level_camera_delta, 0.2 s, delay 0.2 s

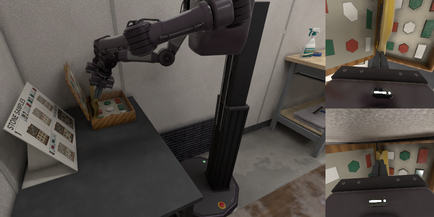R -427 422 1031, -43 90 -1, 82 39 41, 2. L -346 421 853, -43 90 -1, 82 39 41, 2. Base. Camera 1393, -1 50 86, 100 1 0

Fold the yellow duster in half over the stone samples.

R546552522504501491498 L547553521504501492498 B500500500
